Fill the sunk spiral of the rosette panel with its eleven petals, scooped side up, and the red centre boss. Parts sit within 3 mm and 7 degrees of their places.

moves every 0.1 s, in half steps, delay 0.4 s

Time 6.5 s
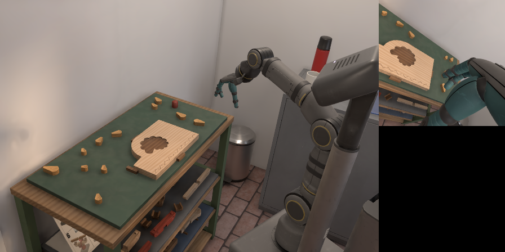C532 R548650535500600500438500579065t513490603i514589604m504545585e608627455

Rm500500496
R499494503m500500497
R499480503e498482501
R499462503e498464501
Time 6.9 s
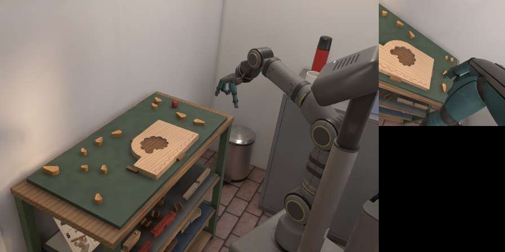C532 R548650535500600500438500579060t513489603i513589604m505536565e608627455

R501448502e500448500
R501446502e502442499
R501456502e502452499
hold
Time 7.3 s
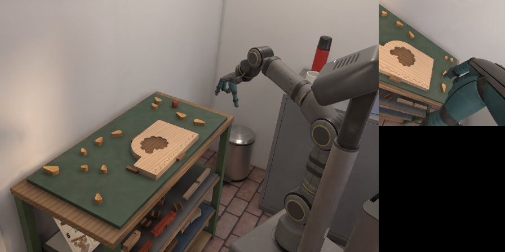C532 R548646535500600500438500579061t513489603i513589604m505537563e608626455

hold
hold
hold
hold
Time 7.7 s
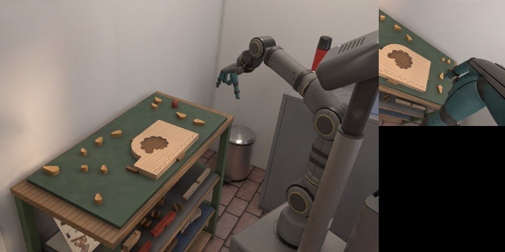C532 R548640535500600500438500579061t513489603i513589604m505537562e608618455

hold
B505501504
B515502512
B527504521
B539506530
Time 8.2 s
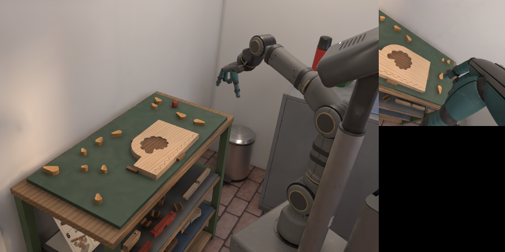C532 R548640535500600500438500579061t513489603i513589604m505537562e608617455

B549508539
B557509546
B562510550
R498500501 B565511551
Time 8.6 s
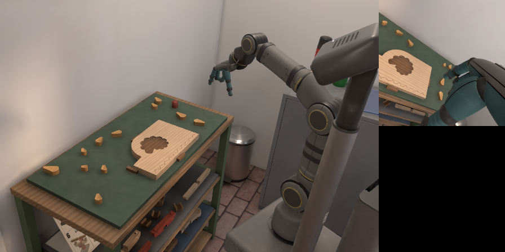C532 R533640539500600500433500574061t513489603i513589604m505537562e600617462

B565511552
B563511550
B558510547
B551509541
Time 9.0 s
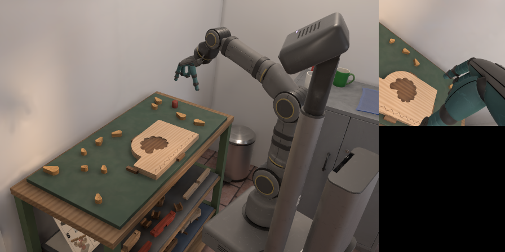C532 R504640543500600500424500565061t513489603i513589604m505537562e578617476

B542507533
B531505524
B519502515
hold
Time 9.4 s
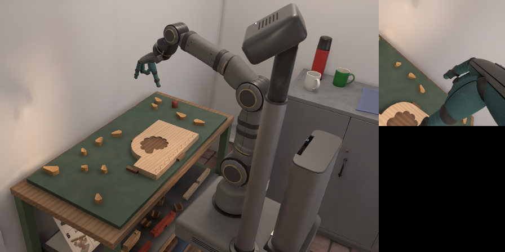C532 R472640543500600500416500554061t513489603i513589604m505537562e555617487

hold
hold
hold
hold
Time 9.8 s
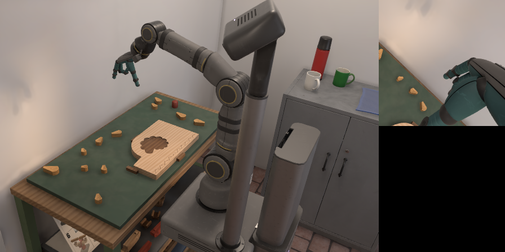C532 R460640542500600500413500550061t513489603i513589604m505537562e546617490

R493510500500498500500t500504501i500497501
R486524496500494500500t500509501i500491501
R472550491500488500500t500511501i500489501
R458574488500482500500t500513500i500488500
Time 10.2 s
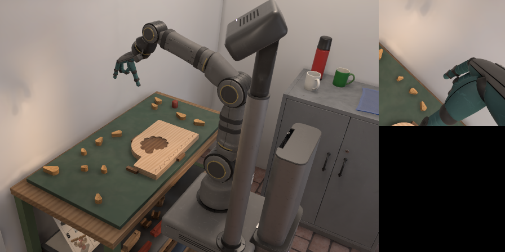C532 R461640542500600500413500550061t513489603i513589604m505537562e547617490

R444602484500476500500t500512500i500488500
R434620478500472500500t500512500i500487500
R428632475500468500500t500504500i500496500
R425636475500466500500t500507500i500493500m500500498
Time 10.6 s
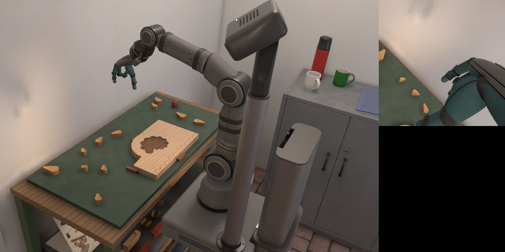C532 R457648540500600500410500544040t513503605i513575605m505537562e546617490

R425638475500466500500t500503500i500498500m500500499
R425638475500468500500t500503500m500500501
R425638475499468503500i500497500m500500501
R425638475499468503500t500506499i500493499m500500499
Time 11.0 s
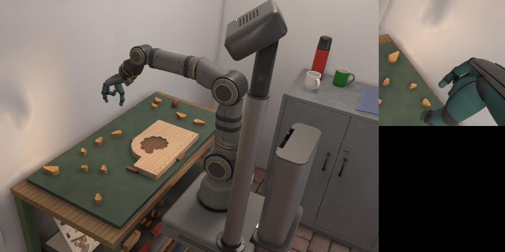C532 R446667537501600500404500529026t513512605i513565605m505537562e541618493

R426638476499468503500t500501500i499500500m500500501
R428636475500468500500m500500501
R431626478500470500500m500500501
R438614478500472500500i500502500
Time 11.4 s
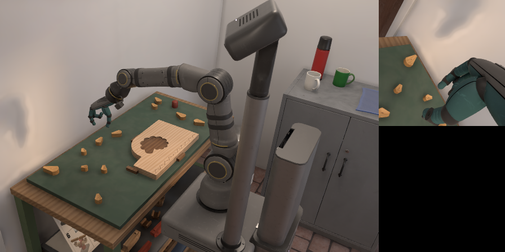C532 R435686533500600500401500513022t513515604i513562605m505537562e529620498

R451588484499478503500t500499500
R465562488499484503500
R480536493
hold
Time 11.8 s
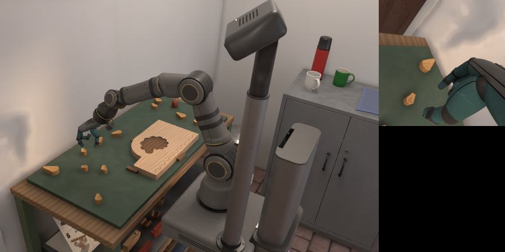C532 R423708529501600500400501495023t513515605i512564605m505537563e516626505

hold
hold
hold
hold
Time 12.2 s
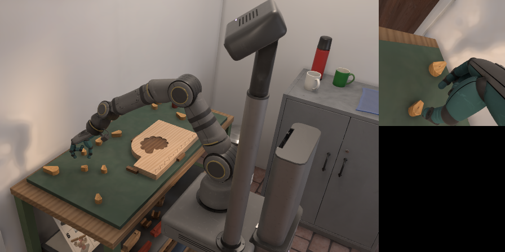C532 R420714528500600500400500490024t513514604i513565605m505537563e511630509

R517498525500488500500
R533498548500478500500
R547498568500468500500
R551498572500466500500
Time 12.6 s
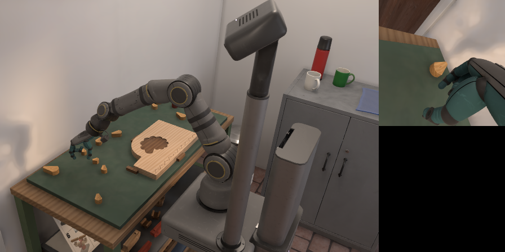C532 R420714528500600500400500490024t513514604i513565605m505537563e511631509

R539498554500474500500
R524498532
hold
hold
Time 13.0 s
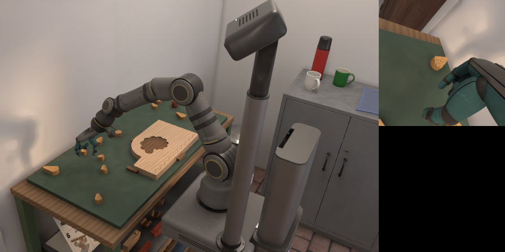C532 R425714536500600500403500477024t513514604i513565605m505537563e513631515

hold
hold
R504502507
R510506513
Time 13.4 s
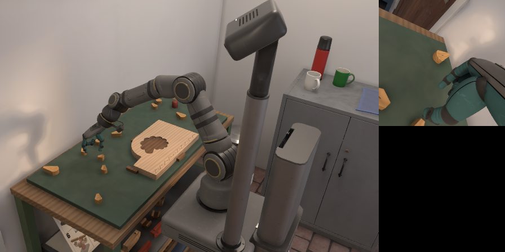C532 R428714539500600500404500470024t513514604i513565605m505537563e514632518

R520514526
R528522537500498500500
R527532538
R523540531
R514546520
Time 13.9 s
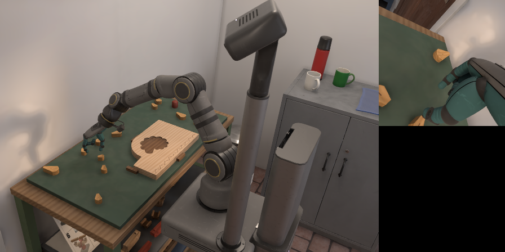C532 R430715541500600500404500470024t513514604i513565605m505537563e515632518

R509546511t500503500i500497500
R503538505t500505500i500495500
R501528502t500505500i500495500
R500518500t500505500i500495500
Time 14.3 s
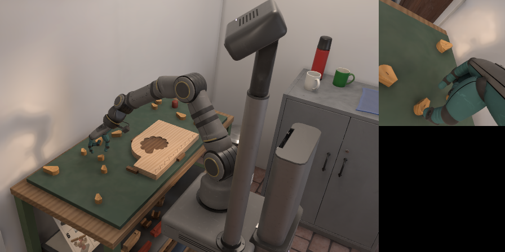C532 R433721546500600500405500470023t513514604i513564605m505537563e515634522

Rt500504500i500495500
Rt500504500i500495500
Rt500504500i500495500
Rt500500499i500499500
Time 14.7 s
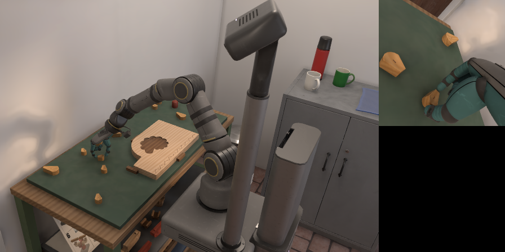C532 R433726546500600500405500470016t513519605i513559605m505536563e514636524

Rt500504499i500495499m500500499
Rt500508498i501492498m500500497
Rt501511498i502489497
Rm500500497
Rt501511497i502489497m500500497
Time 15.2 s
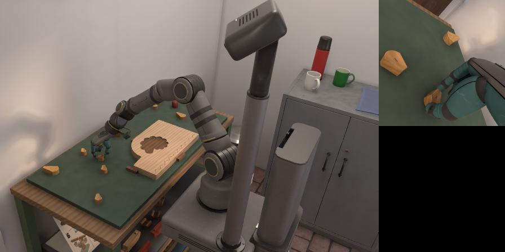C532 R434726546500600500405500470012t513522604i513556606m505536563e514636524

R500498500
R500490500t501509498i501491498m500500497
R501480502t501508498
R501466502m500500497
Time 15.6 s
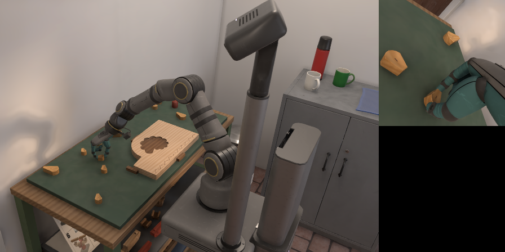C532 R434726546500600500405500470010t513523604i513555605m505537559e514636524

R501454502i501492498
R504444502500504500500t501507499m500500498
R511442503500510500500m500501499
R520448507500520500500
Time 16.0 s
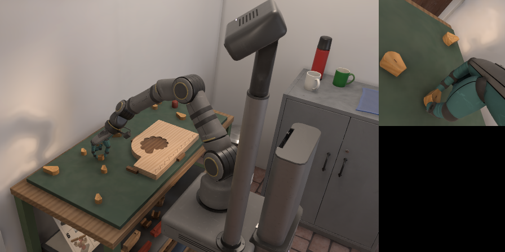C532 R434725546500600500405500470010t513523604i513555606m505537556e515635524

R531460510499530498500
R543474514499540498500
R550486517500548500500i500493498
R555494519500552500500
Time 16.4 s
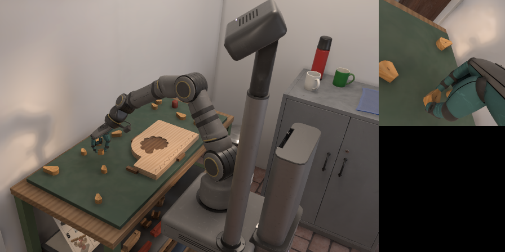C532 R435716547500600500404500474011t513523605i513555606m505537554e518631520

R557498518500554500500
R557498518500556500500
R558498519500556500500
R558500519500556500500
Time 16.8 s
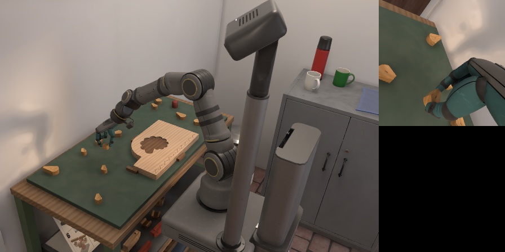C532 R441713549500600500400500493011t513523605i513555606m505538554e523626514

R558500519500554500500
R557500518500554500500
R557500518500554500500
R557500518500556500500
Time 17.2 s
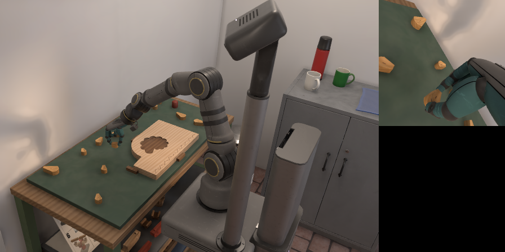C532 R449712551500600500403500522011t513523605i512555605m505538554e528622508

R558500519500556500500
R558498519500556500500
R556498520500556500500
R557500518500556500500
